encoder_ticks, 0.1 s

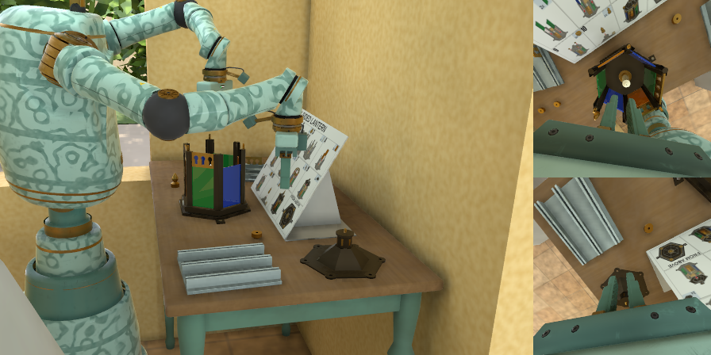R joints 72 53 -61 88 116 -120 -94, 520 -357 963, 0 0 -100, 26 97 0, 17. L joints 118 12 -111 104 131 -83 65, 411 8 1023, 0 -1 -100, -69 -73 1, 17. Torso joints 338. Base. Camera 206 -1505 1336, 22 93 -29, 97 -22 2
2866,2654,1348,3049,3368,683,976,17,3390,2187,789,3227,3537,1109,2787,17,338,0,0,2048

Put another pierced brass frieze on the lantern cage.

2866,2654,1348,3049,3368,683,977,17,3365,2286,790,3228,3523,1064,2641,17,338,0,0,2048
